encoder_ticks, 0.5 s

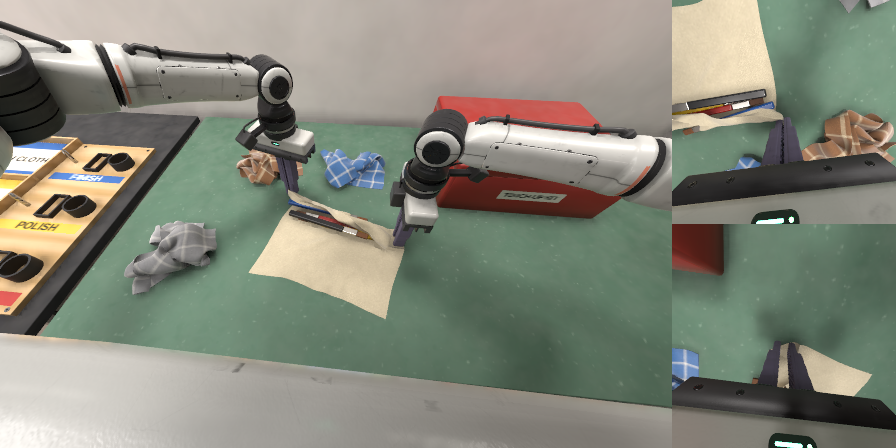R joints 85 31 -95 101 84 -83 -19, 445 -108 813, 1 1 -100, -100 1 -1, 14. L joints 98 25 -112 74 102 -74 30, 553 161 831, 0 0 -100, 28 96 0, 2. Torso joints 311. Base. Head 6 54. Camera 142 8 1269, 58 6 -81, 10 -99 0
3011,2399,971,3196,3000,1102,1835,14,3162,2332,772,2889,3212,1203,2386,2,311,0,0,2048,2114,2667

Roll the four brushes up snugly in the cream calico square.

3012,2398,971,3193,3003,1098,1833,14,3161,2331,772,2888,3212,1203,2385,3,310,0,0,2048,2114,2667
